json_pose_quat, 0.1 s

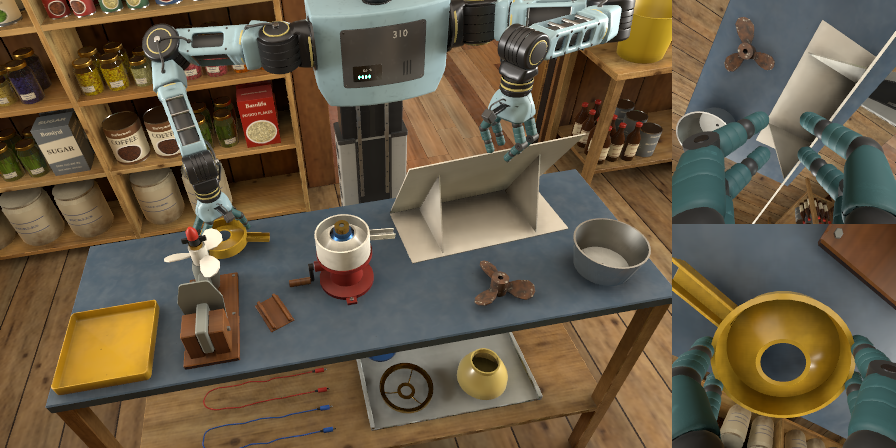R 234 -459 871, 0 0 -100, 57 -82 0, 112, tips 19 -67 130, 19 65 131, -19 65 131, -19 -66 131. L 386 198 1133, 0 0 -100, -84 -54 0, 26, tips 19 21 131, 19 -21 131, -19 -21 131, -19 21 131. Base. Camera 1227 -234 1783, -73 5 -68, 14 99 -8
{"right": {"position": [0.234, -0.459, 0.871], "rotation": [0.002, -0.955, -0.296, 0.000], "gripper": 0.112, "thumb": [0.019, -0.067, 0.130], "index": [0.019, 0.065, 0.131], "middle": [-0.019, 0.065, 0.131], "ring": [-0.019, -0.066, 0.131]}, "left": {"position": [0.386, 0.198, 1.133], "rotation": [0.001, 0.877, -0.480, -0.001], "gripper": 0.026, "thumb": [0.019, 0.021, 0.131], "index": [0.019, -0.021, 0.131], "middle": [-0.019, -0.021, 0.131], "ring": [-0.019, 0.021, 0.131]}, "base": [0.000, 0.000, 0.000]}

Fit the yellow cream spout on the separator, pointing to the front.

{"right": {"position": [0.227, -0.459, 0.935], "gripper": 0.100, "thumb": [0.019, -0.054, 0.134], "index": [0.019, 0.041, 0.136], "middle": [-0.019, 0.044, 0.136], "ring": [-0.019, -0.043, 0.136]}, "left": {"position": [0.386, 0.198, 1.134], "rotation": [0.001, 0.877, -0.480, 0.000]}}
